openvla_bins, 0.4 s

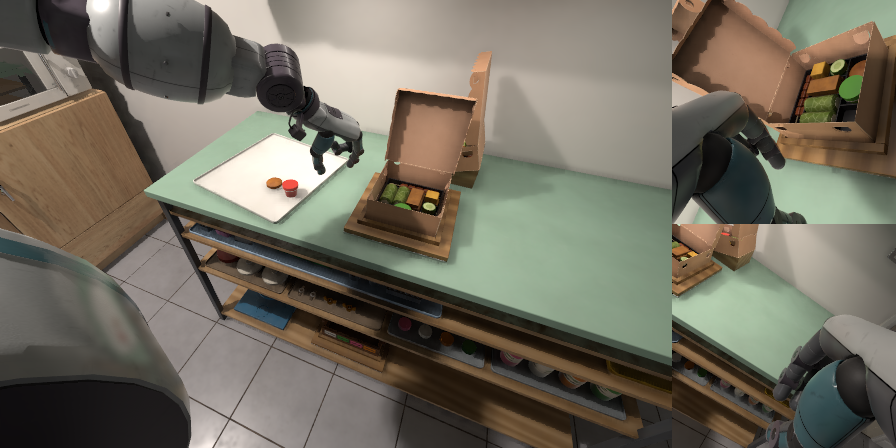R 433 172 176, 0 72 70, 37 -65 66, 22, tips 21 36 153, 30 80 154, 6 79 154. L 1 -143 725, -7 55 83, -93 27 -25, 34, tips 21 -21 153, 22 -95 155, 9 -54 93. Base. Head 44 44. Camera 538, 0 -72 -69

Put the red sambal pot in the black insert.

128 128 128 128 128 128 48 128 128 128 128 128 128 128 128 128 63 127 168 150 88 106 72 128 128 128 128 128 128 128 128 128 128 128 128 128 128
